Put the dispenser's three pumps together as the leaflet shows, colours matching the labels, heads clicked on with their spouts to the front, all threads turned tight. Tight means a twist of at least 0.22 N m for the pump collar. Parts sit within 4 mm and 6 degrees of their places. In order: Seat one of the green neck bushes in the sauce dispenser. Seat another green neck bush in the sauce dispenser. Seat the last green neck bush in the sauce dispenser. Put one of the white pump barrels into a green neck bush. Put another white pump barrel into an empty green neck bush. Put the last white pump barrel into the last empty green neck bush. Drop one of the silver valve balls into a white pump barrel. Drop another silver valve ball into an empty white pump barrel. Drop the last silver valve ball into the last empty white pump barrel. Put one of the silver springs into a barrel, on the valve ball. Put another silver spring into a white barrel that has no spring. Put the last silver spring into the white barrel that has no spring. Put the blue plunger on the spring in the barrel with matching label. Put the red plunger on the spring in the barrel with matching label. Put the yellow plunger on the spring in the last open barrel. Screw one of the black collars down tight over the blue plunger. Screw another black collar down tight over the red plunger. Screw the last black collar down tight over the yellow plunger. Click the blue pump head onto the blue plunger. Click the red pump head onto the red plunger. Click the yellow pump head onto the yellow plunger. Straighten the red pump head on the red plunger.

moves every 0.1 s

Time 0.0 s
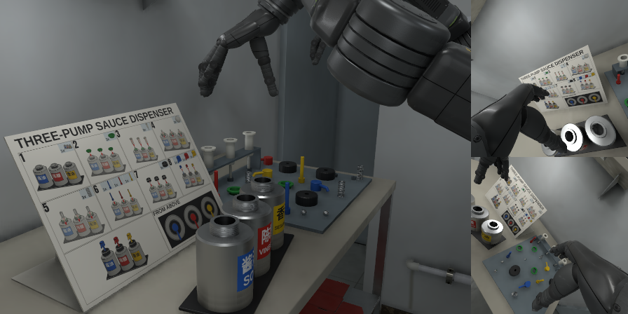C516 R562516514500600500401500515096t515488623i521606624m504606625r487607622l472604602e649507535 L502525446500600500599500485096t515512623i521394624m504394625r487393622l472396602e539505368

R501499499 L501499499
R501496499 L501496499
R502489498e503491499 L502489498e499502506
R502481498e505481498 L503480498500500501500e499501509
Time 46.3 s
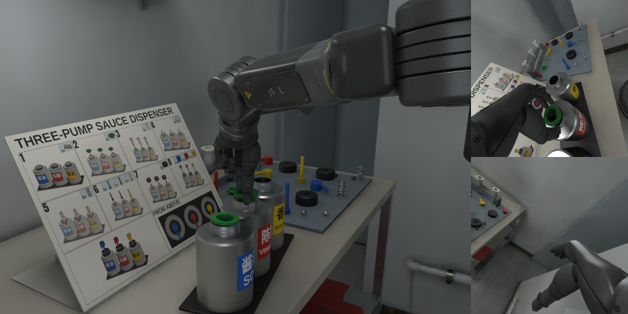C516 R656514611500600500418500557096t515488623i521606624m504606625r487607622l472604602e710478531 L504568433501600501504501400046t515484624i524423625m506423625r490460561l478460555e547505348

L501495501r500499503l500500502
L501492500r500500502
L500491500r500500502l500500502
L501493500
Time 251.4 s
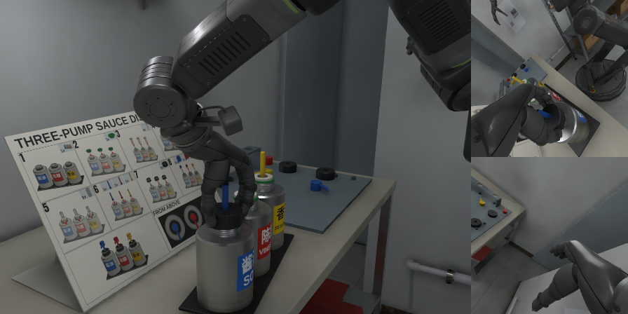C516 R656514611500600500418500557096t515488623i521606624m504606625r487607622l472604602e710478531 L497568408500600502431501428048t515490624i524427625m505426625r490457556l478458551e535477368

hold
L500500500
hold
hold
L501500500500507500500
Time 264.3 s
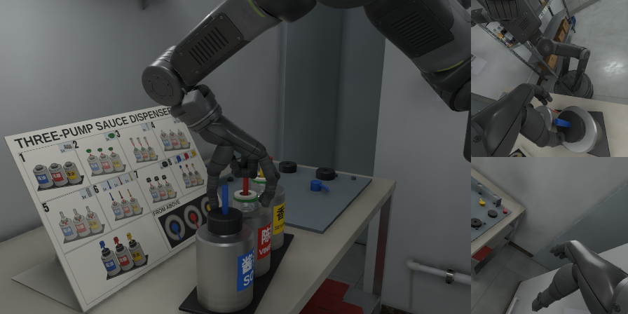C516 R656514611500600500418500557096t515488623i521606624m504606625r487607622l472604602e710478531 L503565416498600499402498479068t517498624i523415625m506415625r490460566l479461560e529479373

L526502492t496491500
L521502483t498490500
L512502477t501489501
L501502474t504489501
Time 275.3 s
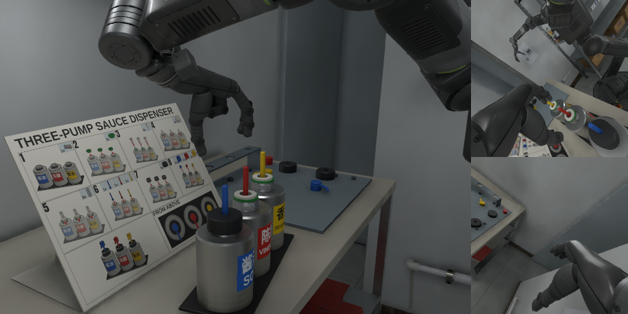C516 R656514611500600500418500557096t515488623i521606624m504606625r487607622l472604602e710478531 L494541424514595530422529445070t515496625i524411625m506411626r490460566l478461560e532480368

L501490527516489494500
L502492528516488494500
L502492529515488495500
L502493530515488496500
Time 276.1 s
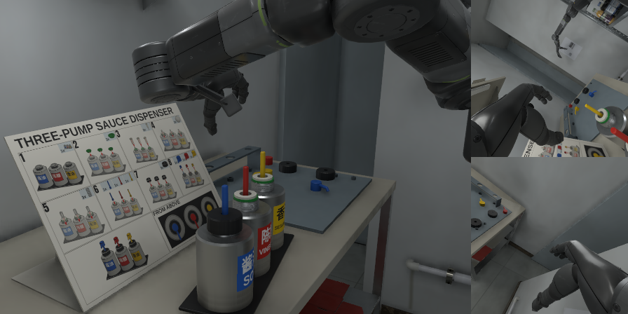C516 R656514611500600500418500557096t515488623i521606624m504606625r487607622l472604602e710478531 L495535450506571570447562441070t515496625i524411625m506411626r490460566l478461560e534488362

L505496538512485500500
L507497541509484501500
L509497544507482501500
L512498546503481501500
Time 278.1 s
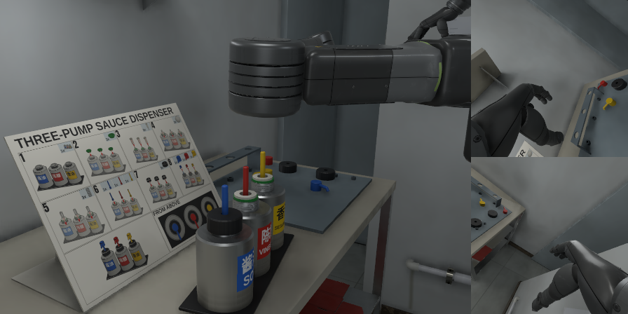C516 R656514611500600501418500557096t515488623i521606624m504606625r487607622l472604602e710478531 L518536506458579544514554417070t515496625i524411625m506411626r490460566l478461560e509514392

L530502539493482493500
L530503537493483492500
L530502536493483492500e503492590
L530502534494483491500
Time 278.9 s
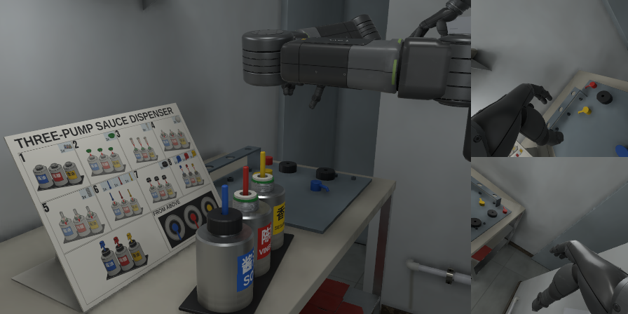C516 R656514612500600500418500557096t515488623i521606624m504606625r487607622l472604602e710478531 L544541536470595509565527429070t515496625i524411625m506411626r490460566l478461560e515511458

L530507532497485489500e532495548
L530507530498485489500e532489541
L530508530499485488500e534484537
L529512530499484488500e535482533
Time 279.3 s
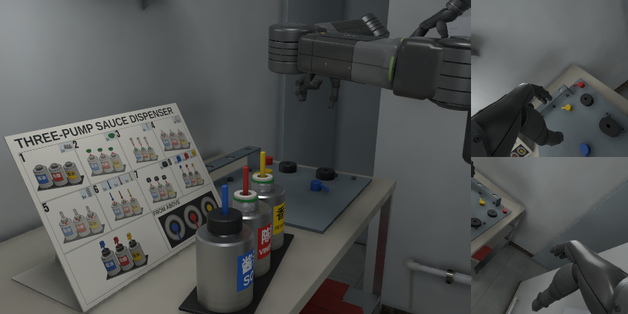C516 R656514612500600500418500557096t515488623i521606624m504606625r487607622l472604602e710479531 L555544547483598501581515443070t515496625i524411625m506411626r490460566l478461560e528508476

L528513530500485488500e535483530
L525518525501487490500e530494523
L519523519501490492500
L511533510501494495500
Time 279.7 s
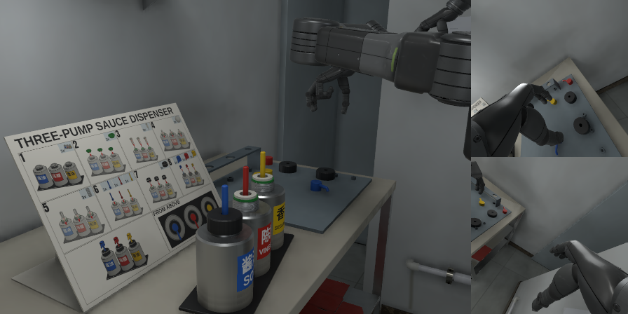C516 R656514612500600500418500557096t515488623i521606624m504606625r487607622l472604602e710478531 L567553559498600499592502460070t515496625i524411625m506411626r490460566l478461560e540505486

L503542502
L499550499
L499554498e501527501
L500556498e503527501
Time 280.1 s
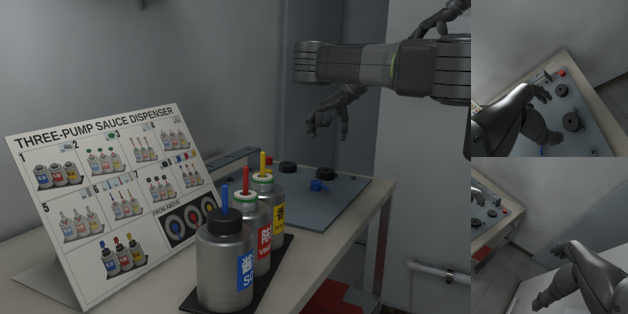C516 R656514612500600500418500557096t515488623i521606624m504606625r487607622l472604602e710478531 L567574559499600500592501461070t515496625i524411625m506411626r490460566l478461560e542516488

L500554499e505529501
L500545499e505524501
L500534498
L499516499
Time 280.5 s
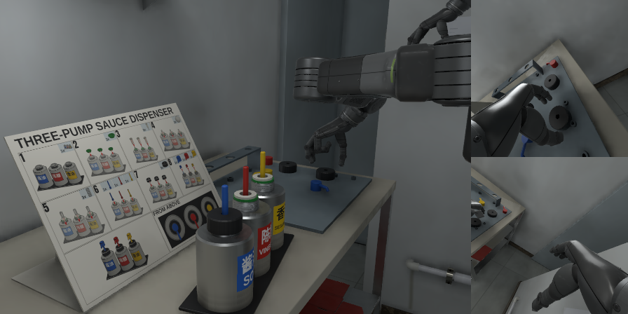C516 R656514612500600500418500557096t515488623i521606624m504606625r487607622l472604602e710478531 L567590559499600499592501461070t515496625i524411625m506411626r490460566l478461560e543525488

L499505499
hold
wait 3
L499499498
L499498497
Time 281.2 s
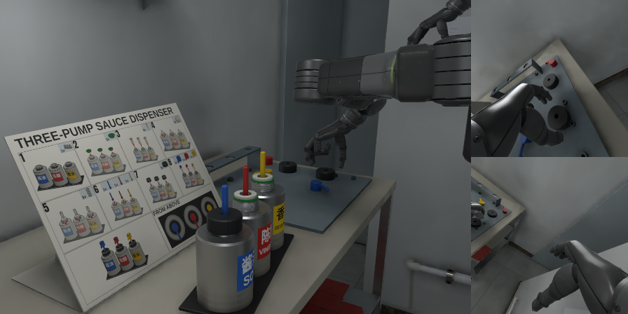C516 R656514612500600500418500557096t515488623i521606624m504606625r487607622l472604602e710478531 L567592559499600500592501461070t515496625i524411625m506411626r490460566l478461560e544526488

hold
L499498498
hold
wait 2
L500510499500500499500t500497500i500505500m500505500
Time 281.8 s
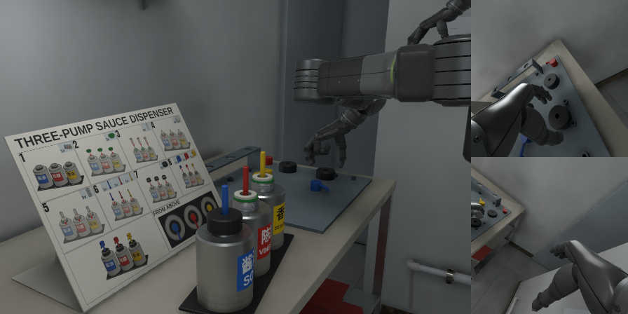C516 R656514612500600500418500557096t515488623i521606624m504606625r487607622l472604602e710478531 L567592559499600500592501461070t515496625i524411625m506411626r490460566l478461560e543526488

L501519500500500498500
L501521500i500505500m500505500
L500513500t500497500i500505500m500505500
L500506498i500505500m500505500
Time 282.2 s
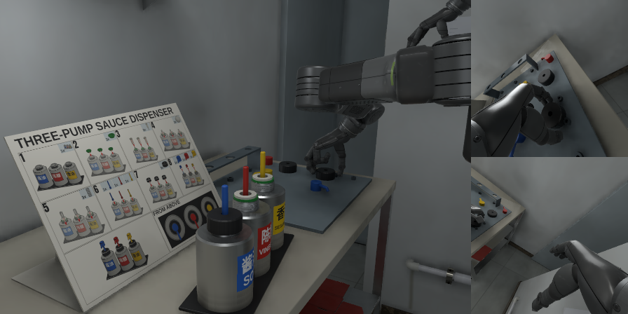C516 R656514612500600500418500557096t515488623i521606624m504606625r487607622l472604602e710478531 L567599559500600499592499461061t515493625i524417625m506416626r490460566l478461560e545530488

Lt500497500i500505500m500505500
Lt500497500i500501500m500501500
L500499499t500496500i500499500
Li500499500
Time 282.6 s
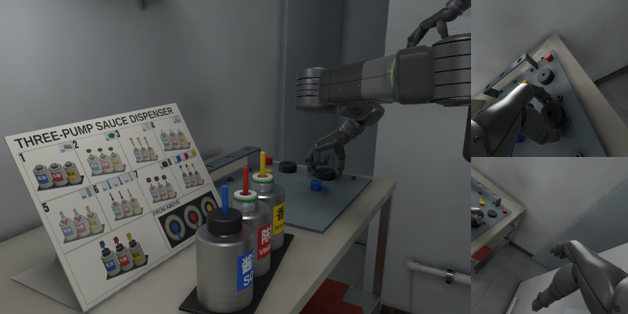C516 R656514612500600500418500557096t515488623i521606624m504606625r487607622l472604602e710478531 L567600559500600500592500461055t515489625i524419625m506419626r490460566l478461560e545531488

Lt500496500
Lt500496500
Lt500496500
Lt500498500i500501500m500502500
Lt500492499i499505500m500506499r500500498l501499499
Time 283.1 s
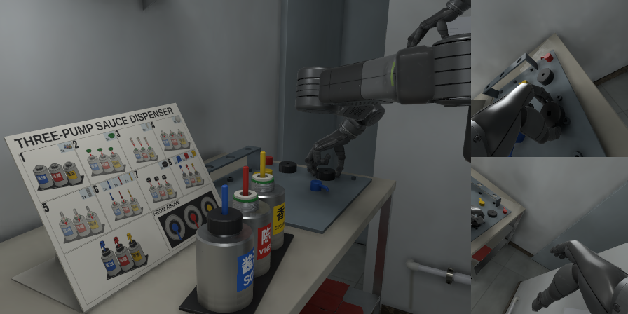C516 R656514612500600500418500557096t515488623i521606624m504606625r487607622l472604602e710478531 L568600559500600500592499461052t515486625i524419626m506418626r490460566l478461560e545531488

Lt500486498i499508499m500509498r500500497l501500497
L499493499t501483497i499509499m500510498l501500497
L499482498t501482497i499510499m500511498r500500497l501500497
L497472493501501500500r500500497l501499497e489484496
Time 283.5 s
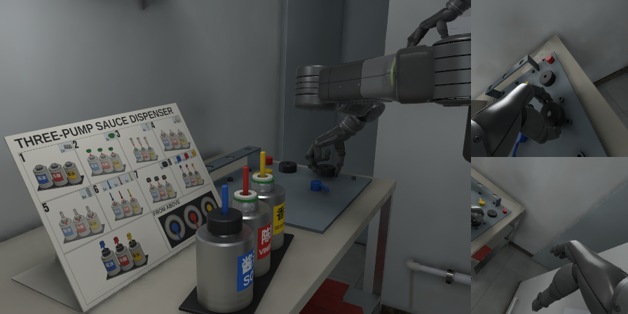C516 R656514612500600500418500557096t515488623i521606624m504606625r487607622l472604602e710478531 L567595559500600500592500461049t515484625i524421625m506420625r490460562l479461556e544529488

L492470484501504500500e479480489
L485471472500508500500r500499497l500500498
L480473461499512500500r500499497l500500498
L476475453499514499500
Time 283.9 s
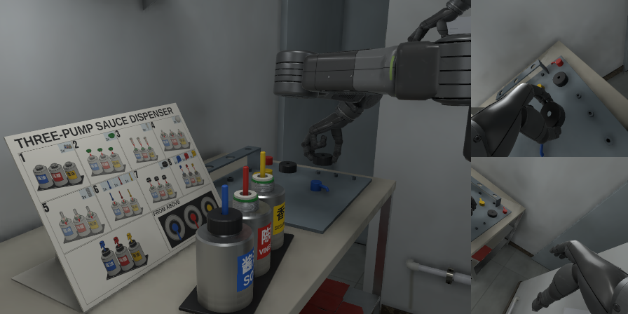C516 R656514612500600500418500557096t515488623i521606624m504606625r487607622l472604602e710478531 L563585550500600500588500452049t515484625i524421625m506420626r490460559l479460554e532522479

L475478450500514499500
L475479450500514500500r500499498l500499498e460484449
L476479451499515500500
L476479450499515500500
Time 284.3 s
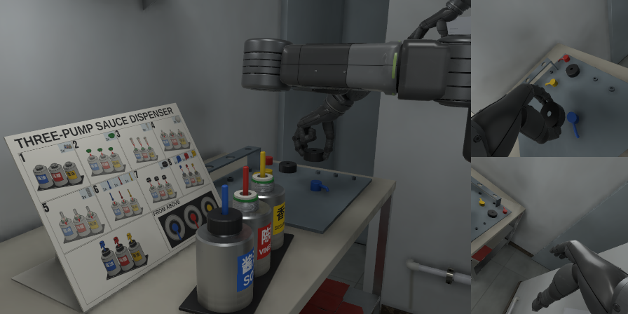C516 R656514612500600500418500557096t515488623i521606624m504606625r487607622l472604602e710478531 L551576527500600500574500433049t515484625i524421625m506420626r490459557l478459551e515515459

L476479450499514500500
L475479451500514500500r500498499l500499500
L475479450499515500500
L475479450499515500500
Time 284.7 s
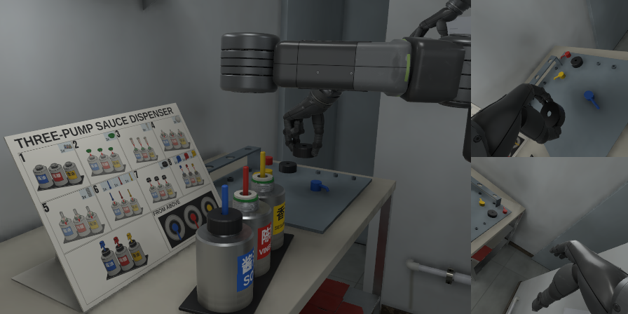C516 R656514612500600500418500557096t515488623i521606624m504606625r487607622l472604602e710478531 L541567507500600499559499419049t515484625i524421625m506420626r490457556l478458551e505513430

L476479450499514500500
L476479451500514500500
L476479451500514500500
L476479451500515500500
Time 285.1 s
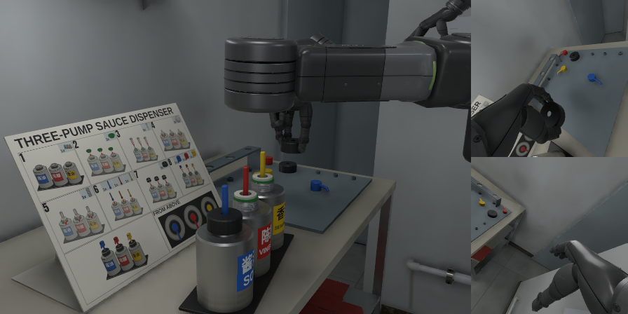C516 R656514612500600500418500557096t515488623i521606624m504606625r487607622l472604602e710478531 L531559488500600500542500409049t515484625i524421625m506420626r490457556l478458551e508514397

L476479450499515500500e531514428
L476480450499515500500e534518436
L475480450500515500500e536520447
L475482450500515500500e536517456
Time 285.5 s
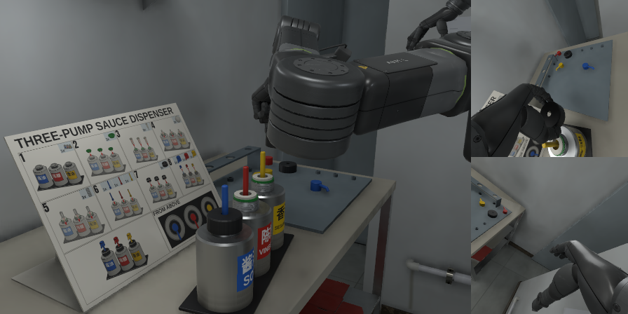C516 R656514611500600500418500557096t515488623i521606624m504606625r487607622l472604602e710478531 L521551467500600500522500403049t515484625i524421625m506420626r490457556l478458551e521520370

L475485450499515500500e533517464
L475487449499516500500e530516472
L475490449499516500500e526515478
L475492450499515501500e522512483
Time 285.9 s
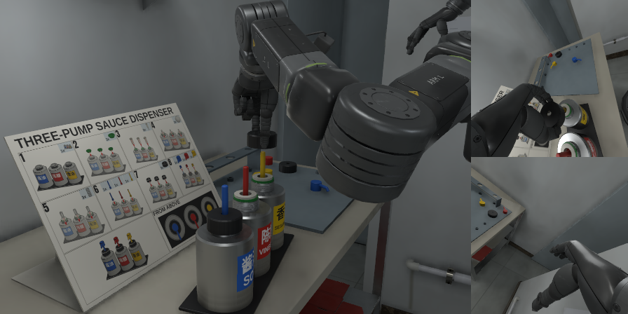C516 R656514611500600500418500557096t515488623i521606624m504606625r487607622l472604602e710478531 L512547449500600500504500400049t515484625i524421625m506420626r490457556l478458551e534527357

L477497453499514501500e516510490
L481504462499512500500
L487511476499508500500
L494518488499504500500
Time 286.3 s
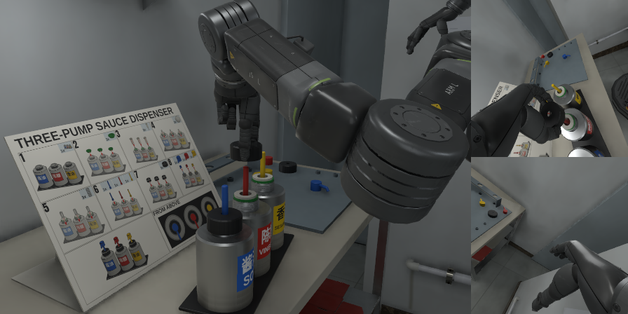C516 R656514611500600500418500557096t515488623i521606624m504606625r487607622l472604602e710478531 L504549433500600500487500401049t515484625i524421625m506420626r490457556l478458551e540531354

L498522497
L500520500
hold
L501502501
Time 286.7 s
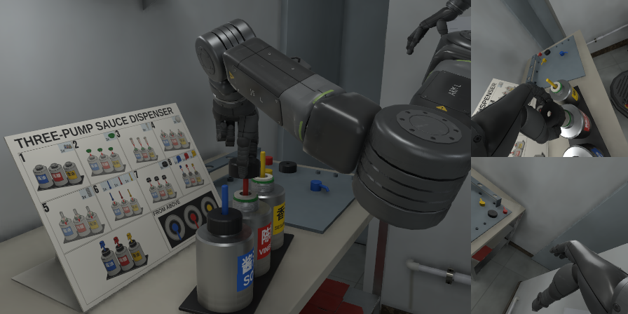C516 R656514611500600500418500557096t515488623i521606624m504606625r487607622l472604602e710478531 L504556432500600499486499401049t515484625i524421625m506420626r490457556l478458551e542532352

hold
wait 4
L501499502
hold
hold
